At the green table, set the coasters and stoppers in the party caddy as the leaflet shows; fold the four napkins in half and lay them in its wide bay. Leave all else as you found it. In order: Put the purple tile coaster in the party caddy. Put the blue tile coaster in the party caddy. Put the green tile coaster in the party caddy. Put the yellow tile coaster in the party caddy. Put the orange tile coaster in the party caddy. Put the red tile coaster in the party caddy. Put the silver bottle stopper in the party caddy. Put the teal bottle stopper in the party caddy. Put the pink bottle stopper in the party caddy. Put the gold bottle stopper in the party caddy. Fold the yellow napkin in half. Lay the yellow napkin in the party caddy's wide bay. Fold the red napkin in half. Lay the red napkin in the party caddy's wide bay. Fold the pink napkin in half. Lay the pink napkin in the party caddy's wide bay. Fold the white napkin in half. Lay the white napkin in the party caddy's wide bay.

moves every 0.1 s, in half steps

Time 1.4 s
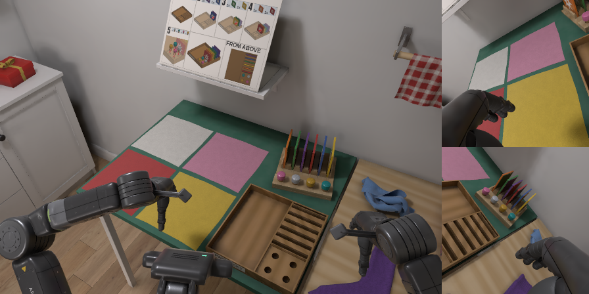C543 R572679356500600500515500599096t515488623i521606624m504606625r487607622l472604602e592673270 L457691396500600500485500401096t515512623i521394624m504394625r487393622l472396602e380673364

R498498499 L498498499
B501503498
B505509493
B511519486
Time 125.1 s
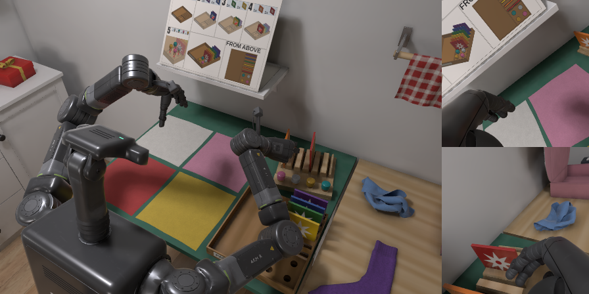C543 R549707474523568569595500469028t515526624i524568626m506568625r490540566l478539559e533708379 L458664468500600500448500414096t515512623i521394624m504394625r487393622l472396602e383661466

R506520520
R506516516
R503512512500502500500e495496506
R504510511
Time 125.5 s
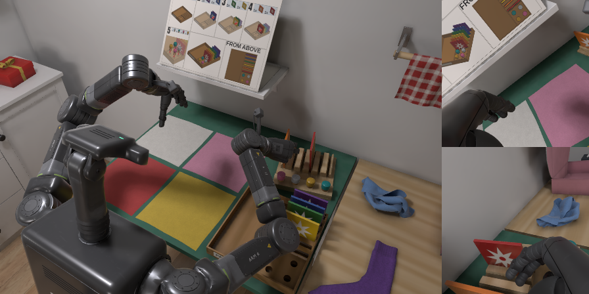C543 R550711478524568569595500468028t515526624i524568626m506568625r490540566l478539559e531709381 L458664468500600500448500414096t515512623i521394624m504394625r487393622l472396602e383661466

R504508511
R504512511
R504510511
R504510511
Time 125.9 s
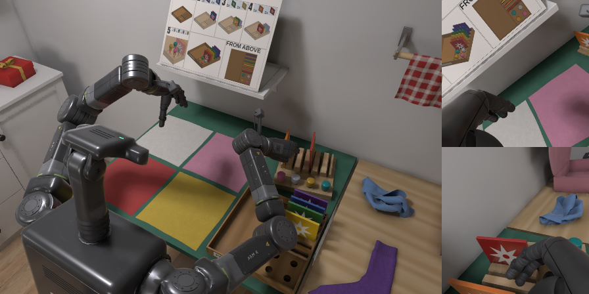C543 R552714481524568569595500468028t515526624i524568626m506568625r490540566l478539559e530708383 L458664468500600500448500414096t515512623i521394624m504394625r487393622l472396602e383661466

R503508508
R501506507
R500502504
R501500503
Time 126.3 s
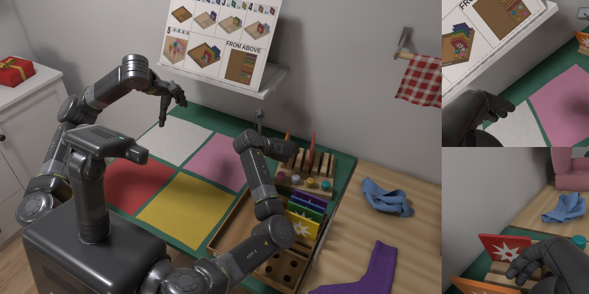C543 R552715483524568569595500468028t515526624i524568626m506568625r490540566l478539559e528709384 L458664468500600500448500414096t515512623i521394624m504394625r487393622l472396602e383661466

hold
R499498497
hold
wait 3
R501498498
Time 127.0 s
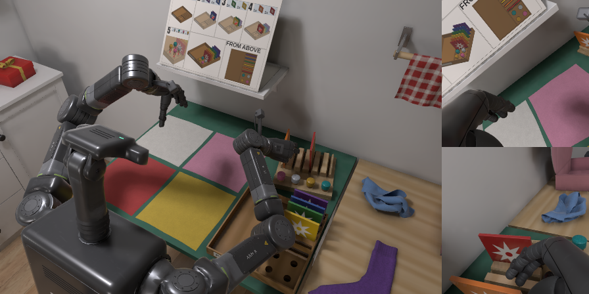C543 R552715483524568569595500468028t515526624i524568626m506568625r490540566l478539559e528709384 L458664468500600500448500414096t515512623i521394624m504394625r487393622l472396602e383661466

R502498496
hold
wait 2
Rt500504500i500495500m500495500
Rt500505500i500494500
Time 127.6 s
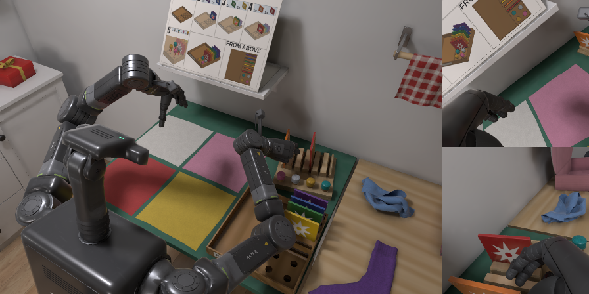C543 R552716482524568569595500468026t515526624i524568626m506567625r490540566l478539559e529709384 L458664468500600500448500414096t515512623i521394624m504394625r487393622l472396602e383661466

Rt500505500i500494500m500495500
Rt500504500i500494500m500495500
Rt500503500i500494500m500495500
Rt500504500i500494500m500495500
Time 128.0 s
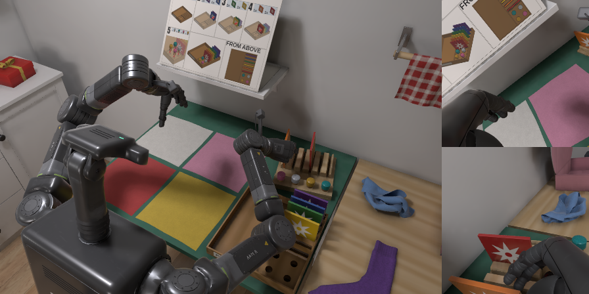C543 R552715482524568569595500468013t515532624i524559626m506560625r490540566l478539559e529709384 L458664468500600500448500414096t515512623i521394624m504394625r487393622l472396602e383661466

Rt500504500i500494500m500495500
Rt500504500i500494500m500495500
Rt500504500i499494500m500495500
Rt500499500i499498499m500494500
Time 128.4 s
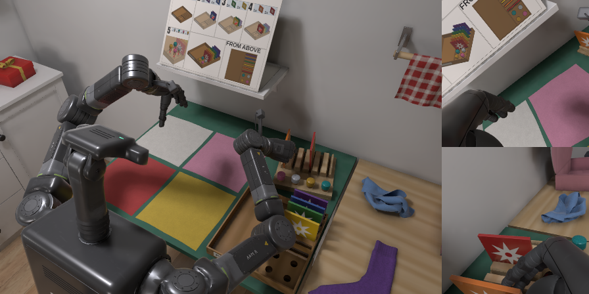C543 R552715482524568569595500468005t515535625i524554626m506555626r490540566l478539559e529709384 L458664468500600500448500414096t515512623i521394624m504394625r487393622l472396602e383661466

Rt500506498i499496498m500498498r500500499
Rt501513496i499495498m500497497r500500497l501500498
Rt502518494i499494498m499496497
Rm499495497r500500497l501500497
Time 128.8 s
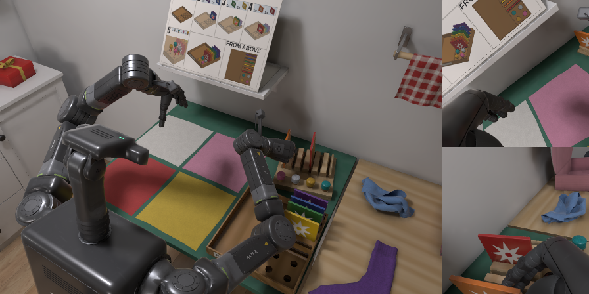C543 R552716482524568569595500468003t515536624i524553626m506555625r490540564l479539558e529709384 L458664468500600500448500414096t515512623i521394624m504394625r487393622l472396602e383661466

Rt501515495i498492497m499493497r500500497
Rr500500497l501500498
Rr500500497l500500498
hold
Rr500500497l500500498
hold
Rr500501498l500501498
hold
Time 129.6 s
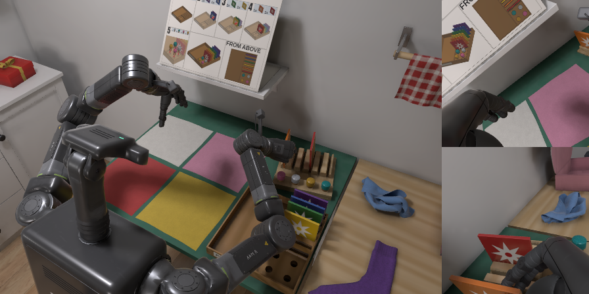C543 R552715482524568569595500468002t515536624i525553626m506554625r491541558l479540553e529709384 L458664468500600500448500414096t515512623i521394624m504394625r487393622l472396602e383661466

R501494498
R501490498r499501499l500501499
R501484498
R501480498
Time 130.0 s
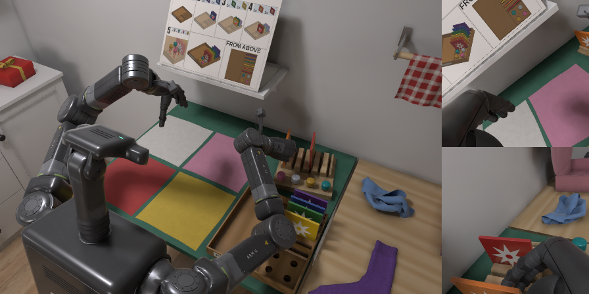C543 R553714482524568569595500468002t515536624i525553626m506554625r490542557l478541552e529708384 L458664468500600500448500414096t515512623i521394624m504394625r487393622l472396602e383661466

R502474496m500494497r500501499l500501499
R501466494
R499458488
R496454485
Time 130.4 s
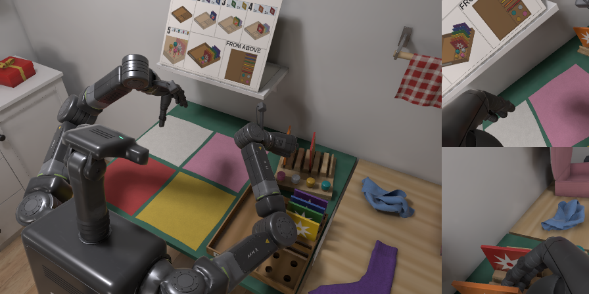C543 R553707481524568569595500468002t515536624i525553626m506554625r490542556l478542551e529706384 L458664468500600500448500414096t515512623i521394624m504394625r487393622l472396602e383661466

R496456480
R494452475e514480493
R494448466e517480488
R493446459e518482484
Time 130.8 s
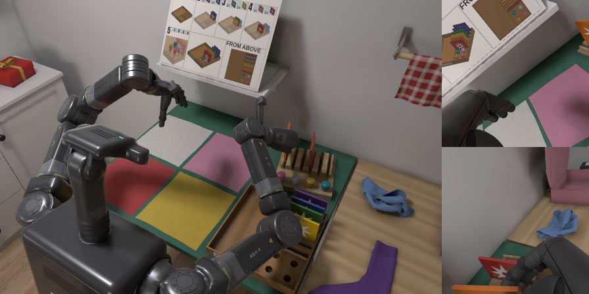C543 R552698476524568569595500468002t514536624i525553626m506554625r490542556l478542551e532702383 L458664468500600500448500414096t515512623i521394624m504394625r487393622l472396602e383661466

R492446452
R491448445
R491452443502498501500
R493456444502494501500
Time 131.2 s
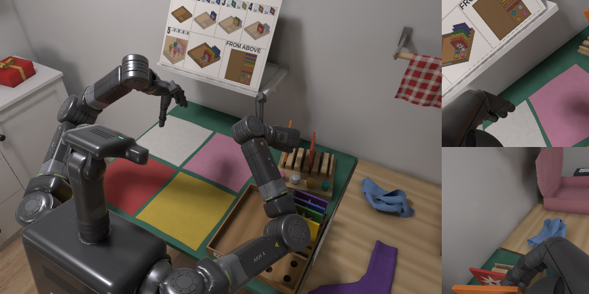C543 R550688465523568570595500469002t514536624i525553626m506554625r490542556l478542551e536700379 L458664468500600500448500414096t515512623i521394624m504394625r487393622l472396602e383661466

R495464440500490500500
R498472437501484498500
R502482435503476499500e538510434
R506488435502472501500e538512423
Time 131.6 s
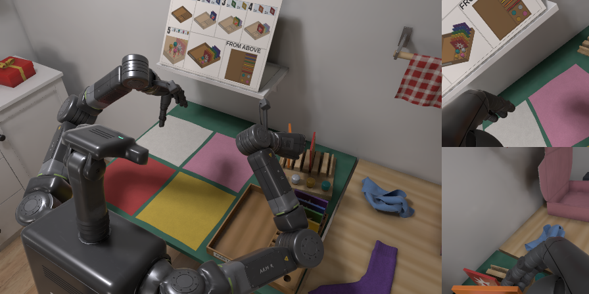C543 R550683454516567572598500479002t514536624i525553626m506554625r490542556l478542551e543701369 L458664468500600500448500414096t515512623i521394624m504394625r487393622l472396602e383661466

R507492439502470501500e534516423
R506494441502470501500e528518421
R506498441502468501500t503515495i497491497r500501500e525518414
R507494437504468502500e522514406
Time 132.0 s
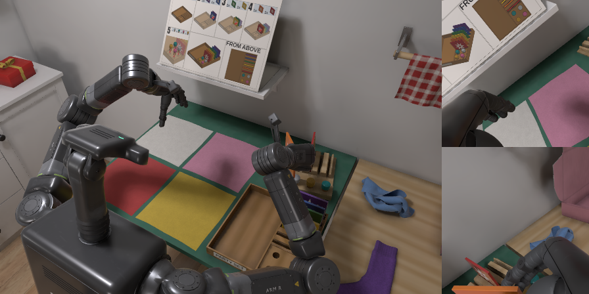C543 R551683440497566575600500504002t515536624i524553626m506554625r490543556l478542551e549704352 L458664468500600500448500414096t515512623i521394624m504394625r487393622l472396602e383660466

R506496435504466502500
R506494436503466499500
R506494436503466499500
R507494439502468501500
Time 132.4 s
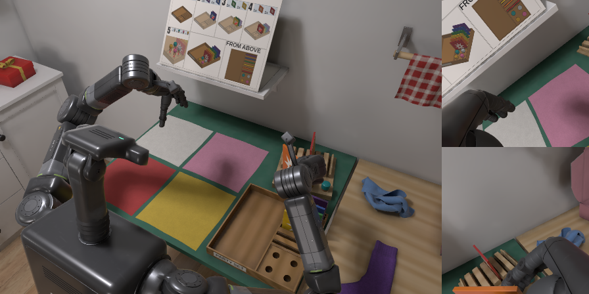C543 R552682427479565573596500528002t515536624i524552626m506554625r490543556l478542551e552706331 L458664468500600500448500414096t515512623i521394624m504394625r487393622l472396602e383661466

R506494441502470501500
R505496443502470501500
R506496441502468501500
R506494441504468502500
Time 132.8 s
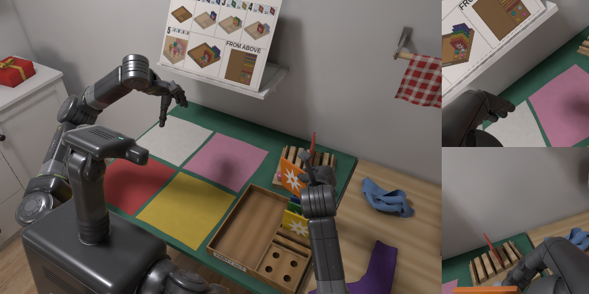C543 R553682414463564567588500548002t515536624i524552626m506554625r490543556l478542551e550704312 L458664468500600500448500414096t515512623i521394624m504394625r487393622l472396602e383661466

R504492440504466500500
R504494440503466499500
R505494443502468501500
R504496444502470501500
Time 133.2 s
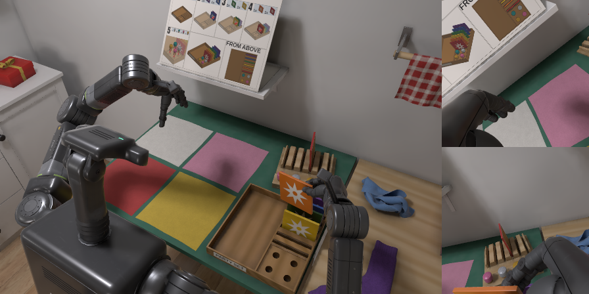C543 R554681402448562558574499567002t515536624i524553626m506554625r490543556l478542551e547706302 L458664468500600500448500414096t515512623i521394624m504394625r487393622l472396602e383661466

R504496444502470501500
R503500446502470501500
R504508453502474501500
R503520466503480499500
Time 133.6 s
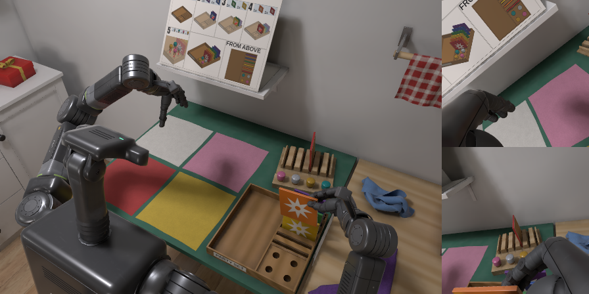C543 R555683392438561549560498580002t515536624i524553626m506554625r490543556l478542551e545712303 L458664468500600500448500414096t515512623i521394624m504394625r487393622l472396602e383661466

R503530479500486500500
R502538490500492500500
R502544496
R502548501
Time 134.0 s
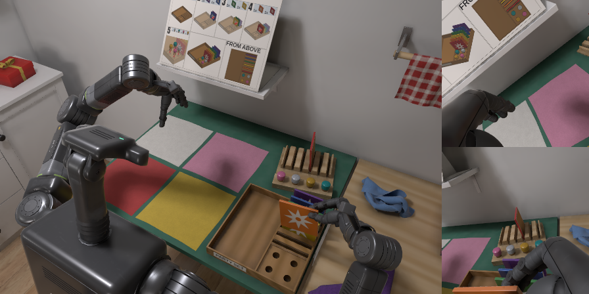C543 R556692390435561546556498583002t515536624i524553626m506554625r490543556l478542551e542719303 L458664468500600500448500414096t515512623i521394624m504394625r487393622l472396602e383661466

R501550503m500495498
R501546503
R502538501
R502528501
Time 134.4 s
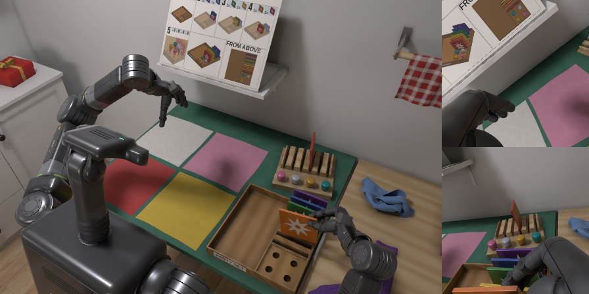C543 R557701390435561546556498583002t515536624i524552626m507554625r490543556l478542551e538725303 L458664468500600500448500414096t515512623i521394624m504394625r487393622l472396602e383661466

R500518500
R498510499
hold
hold
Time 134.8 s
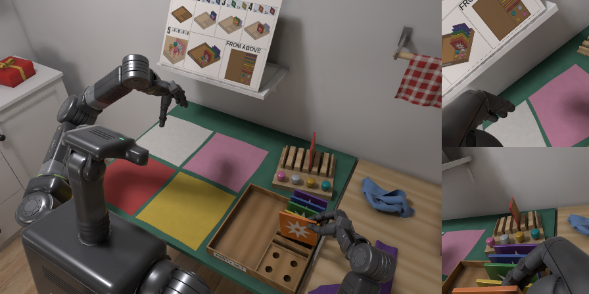C543 R557704390435561546556498583002t515536624i524552626m507554625r490543556l478542551e537727303 L458664468500600500448500414096t515512623i521394624m504394625r487393622l472396602e383661466

hold
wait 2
R497496501
hold
R496496500
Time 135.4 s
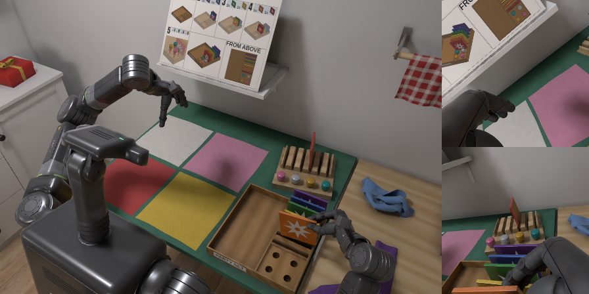C543 R557704390435561546556498583002t515536624i524552626m507554625r490543556l478542551e537727303 L458664468500600500448500414096t515512623i521394624m504394625r487393622l472396602e383661466

hold
hold
R497498501499502502500
R497500501
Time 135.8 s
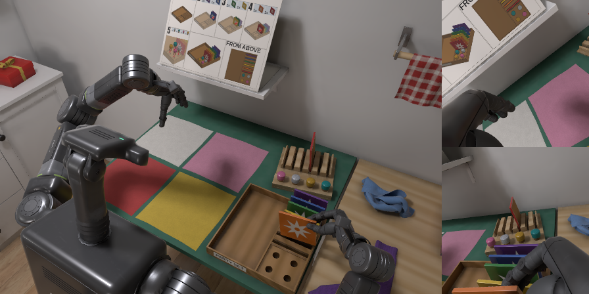C543 R557704391435561546557498582002t515536624i524553626m507554625r490543556l478542551e537727303 L458664468500600500448500414096t515512623i521394624m504394625r487393622l472396602e383661466

R497504501498504504500
R496506503498504504500
R496506503500504504500
R497508501500504504500
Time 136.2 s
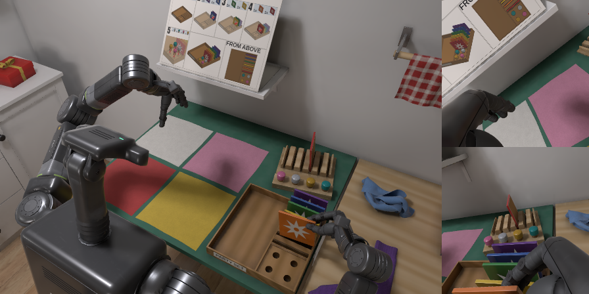C543 R556705391435560547559500581002t515536624i524552626m507554625r490543556l478542551e536728303 L458664468500600500448500414096t515512623i521394624m504394625r487393622l472396602e383661466

R498508499
R498508499501500503500t504516495
R496506500
R495506502501500503500
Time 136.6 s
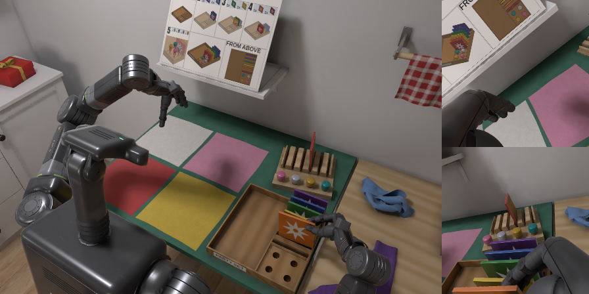C543 R556708391434558548559501580002t515536624i524553626m507554625r490543556l478542551e535730303 L458664468500600500448500414096t515512623i521394624m504394625r487393622l472396602e383661466

R495502502501500503500
R495502502503500504500
R496502498505500504500
R499504497505500504500
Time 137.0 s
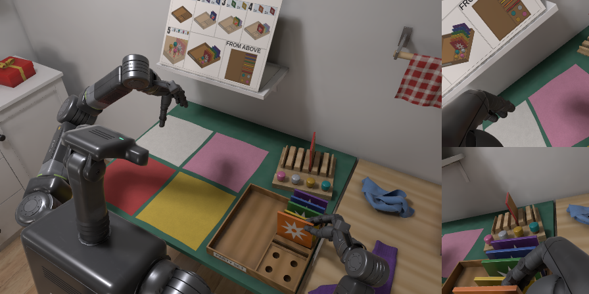C543 R556709392433556549559501580002t515536624i524553626m507554625r490543556l478542551e533731303 L458664468500600500448500414096t515512623i521394624m504394625r487393622l472396602e383661466

R504506497504500506500
R504508495504500506500
R503508495504500506500
R502508496504500506500
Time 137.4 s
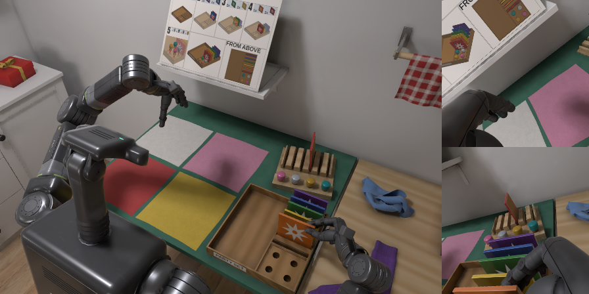C543 R557711391431552550559502580002t515536624i524553626m507554625r490543556l478542551e532734303 L458664468500600500448500414096t515512623i521394624m504394625r487393622l472396602e383661466

R502508496
R502510496501500503500
R501508498501500503500
R501506498
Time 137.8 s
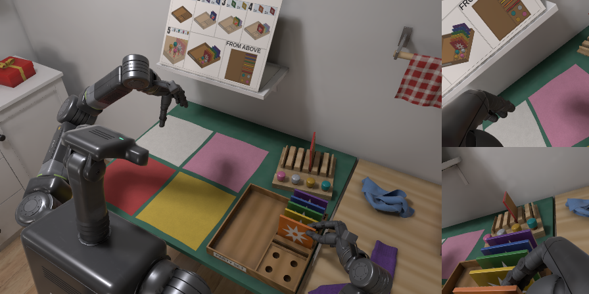C543 R558713391429549551559502580002t515536624i524553626m507554625r490543556l478542551e530735304 L458664468500600500448500414096t515512623i521394624m504394625r487393622l472396602e383661466

hold
hold
hold
R496500498
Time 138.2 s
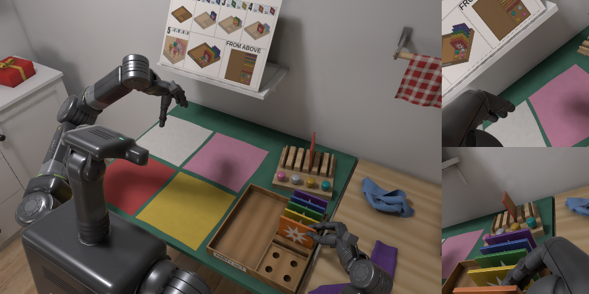C543 R558714391429549551559502580002t515536624i524553626m507554625r490543556l478542551e530735304 L458664468500600500448500414096t515512623i521394624m504394625r487393622l472396602e383661466

R496502498t503512496i499493497m499496498
R496502498t501504499i500498499m500499499
Rt500499500i500501500m500501500
R498498499t500499500i499501500
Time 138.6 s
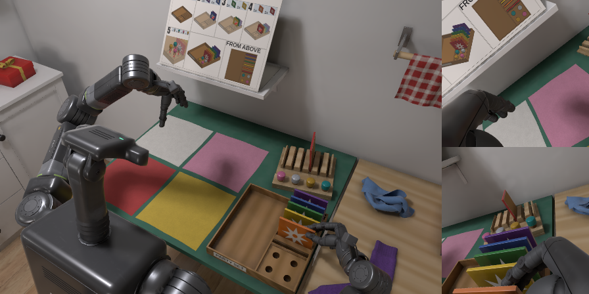C543 R558715390429549551559502580005t515535625i525554626m507555625r490543556l478542551e530736303 L458664468500600500448500414096t515512623i521394624m504394625r487393622l472396602e383661466

Rt500498500i499502500m500502500
hold
Rt500498500i500502500m500502500
Ri500503500m500504500
R497496496
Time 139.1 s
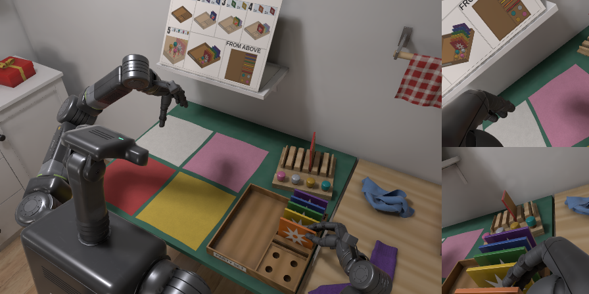C543 R558715390429549551559502580009t515532625i524556626m507557625r490543556l478542551e530736303 L458664468500600500448500414096t515512623i521394624m504394625r487393622l472396602e383661466

R498496495i500506500m500506501r500500503l500499501
R498496495i500504500m500506501r500500504l501498505
R500494496i500503499r500499504l500498504
R502494496m500504500r500497506l501498506
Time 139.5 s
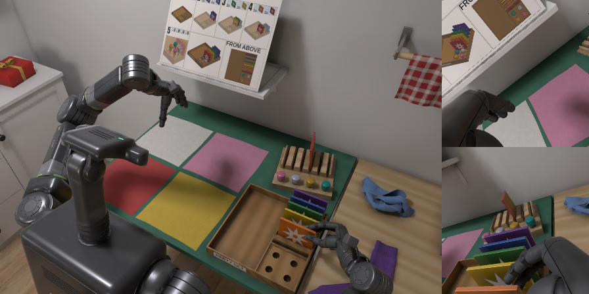C543 R558714389429549551559502580014t515532625i524561626m506562625r490543560l478540554e530736303 L458664468500600500448500414096t515512623i521394624m504394625r487393622l472396602e383661466

R507490494
R511486492l501500504
R514482489m500500501r500500502l500500502
R515482487m500498500r500500502
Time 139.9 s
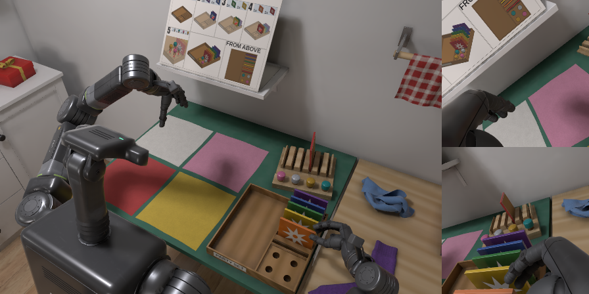C543 R560712388429549551559503580016t515532625i524562625m506564625r490540565l479539559e531734303 L458664468500600500448500414096t515512623i521394624m504394625r487393622l472396602e383661466

R515480487
R514478489500504500500t500498499i500502500m500500499
R510470493498510499500t500498500
R504464500496514498500t500498500i500502500m500502500
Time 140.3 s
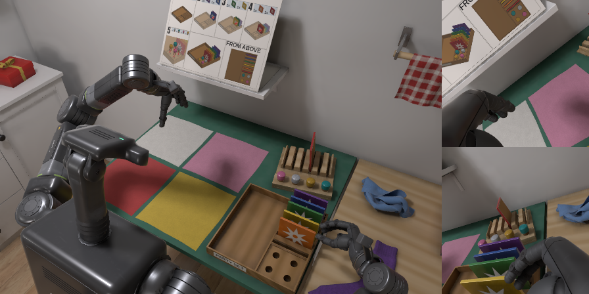C543 R564708386431549553562503579017t515531624i524563625m506563625r490540566l478539559e533731302 L458664468500600500448500414096t515512623i521394624m504394625r487393622l472396602e383661466

R499462502496516498500
R499466502496514498500
R497478501498508499500
hold
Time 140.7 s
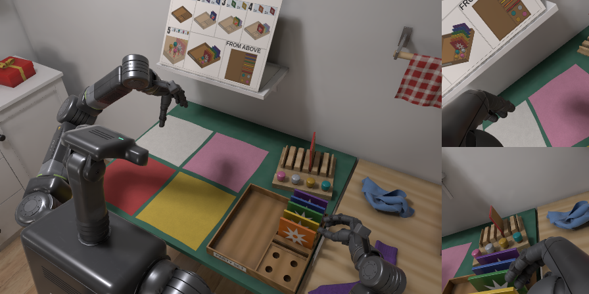C543 R564702387436551557569504573019t515530624i524564625m506564625r490540566l478539559e535728301 L458664468500600500448500414096t515512623i521394624m504394625r487393622l472396602e383661466

hold
hold
Re501492489
R498498499e503474466
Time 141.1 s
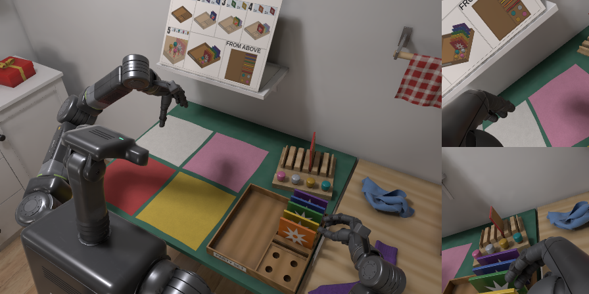C543 R564702387436551558569504573019t515530624i524564625m506565625r490540566l478539559e535728300 L458664468500600500448500414096t515512623i521394624m504394625r487393622l472396602e383661466

Re504458449
Re503450446
Re501448450
Re501448456
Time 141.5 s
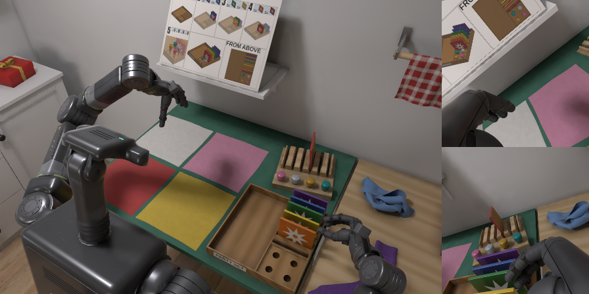C543 R565702387436551558569504573019t515530624i524564625m506565625r490540566l478539559e535718290 L458664468500600500448500414096t515512623i521394624m504394625r487393622l472396602e383661466

Re500450462
Re500450467
Re500452471
Re502454477
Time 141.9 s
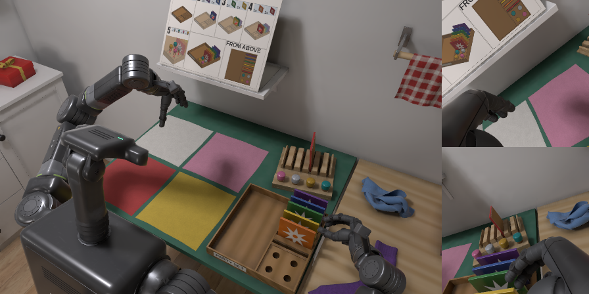C543 R564702387436551558569504573019t515530624i524564625m506565625r490540566l478539559e536708283 L458664468500600500448500414096t515512623i521394624m504394625r487393622l472396602e383661466

Re501454478
Re500460482
Re501460487
Re498466486
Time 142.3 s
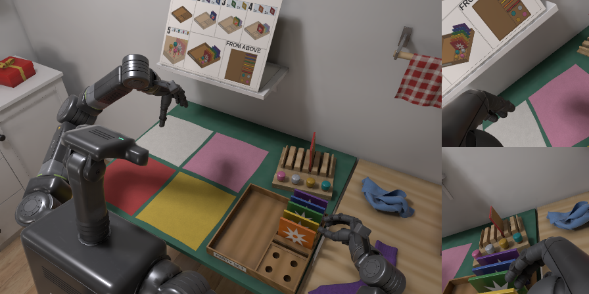C543 R565702387436551558569504573019t515530624i524564625m506565625r490540566l478539559e536699279 L458664468500600500448500414096t515512623i521394624m504394625r487393622l472396602e383661466

Re499468488
Re500468491
Re501470494
Re501470494
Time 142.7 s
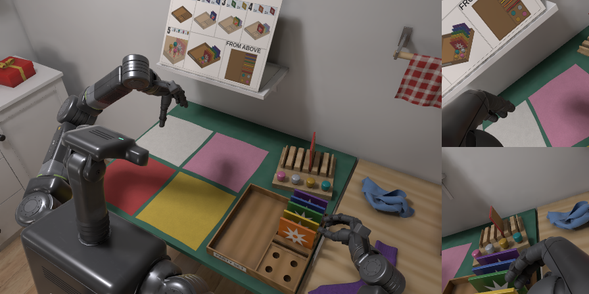C543 R564702387436551558569504573019t515530624i524564625m506565625r490540566l478539559e536693277 L458664468500600500448500414096t515512623i521394624m504394625r487393622l472396602e383661466

Re499476493
Re500476496
Re499476497 Le498494499
hold
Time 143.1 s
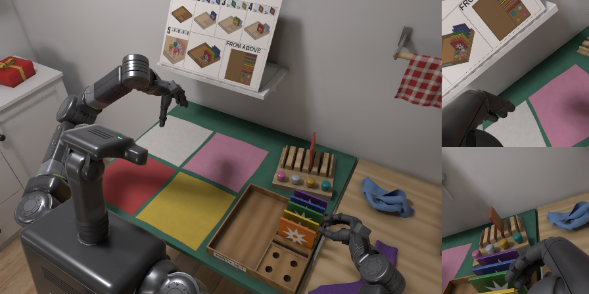C543 R565702387436551558569504573019t515530624i524564625m506565625r490540566l478539559e536687276 L458663468500600500448500414096t515512623i521394624m504394625r487393622l472396602e383660466

hold
hold
hold
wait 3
R497498501
